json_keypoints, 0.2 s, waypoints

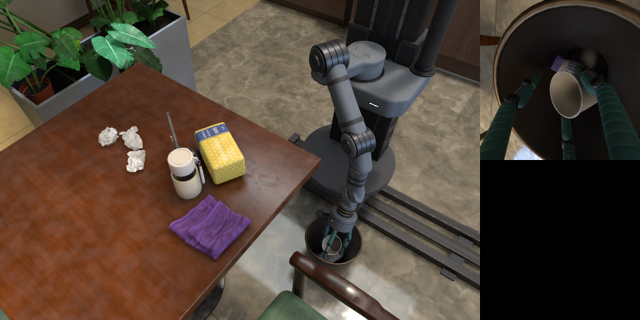R 436 177 190, 38 3 -92, -40 -90 -19, 81. Camera 1153 416 1626, -46 -45 -77, -64 77 -6
{"arm": {"points": [390.2, 174.2, 301.0, 456.1, 222.5, 199.7, 415.5, 132.4, 180.4]}}

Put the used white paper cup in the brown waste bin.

{"arm": {"points": [390.4, 174.1, 301.9, 456.2, 222.2, 200.6, 415.8, 132.4, 181.4]}}
